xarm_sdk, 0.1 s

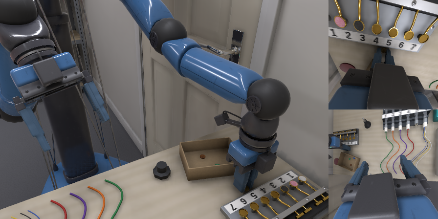R 557 -114 203, 60 13 -79, 4 -99 -13, 94. L 708 188 12, -3 1 -100, -13 -99 0, 14. Camera 916 -186 443, -70 50 -52, 58 81 0
right.set_servo_cartesian([556.6, -114.1, 203.5, -170.9, -36.5, -2.9])
right.set_gripper_position(850)
left.set_servo_cartesian([708.3, 188.2, 12.5, -179.8, 1.8, -7.3])
left.set_gripper_position(128)

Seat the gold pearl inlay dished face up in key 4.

right.set_servo_cartesian([556.9, -114.1, 203.1, -170.9, -36.5, -2.9])
left.set_servo_cartesian([708.4, 188.3, 11.6, -179.9, 1.9, -7.3])
left.set_gripper_position(100)
